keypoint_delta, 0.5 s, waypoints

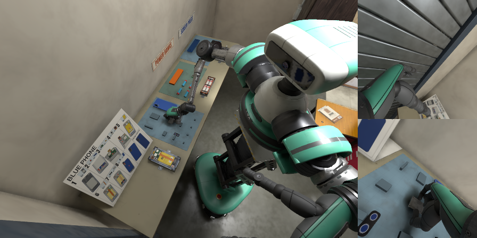R -67 991 640, -4 100 1, -91 -4 42, 15, tips 17 26 106, 18 68 108, 6 44 64, -10 41 58, -22 41 53. L 94 314 38, -81 40 42, 47 3 88, 96, tips 15 12 123, 21 -106 124, 4 -106 125, -13 -107 122, -28 -104 102. Base. Camera 1000, -2 83 55, 100 2 0

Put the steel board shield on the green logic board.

R507477477466500500475494496t500501499i501496498m500501499r500500500l500500500 L500500500t500500500 B500500500
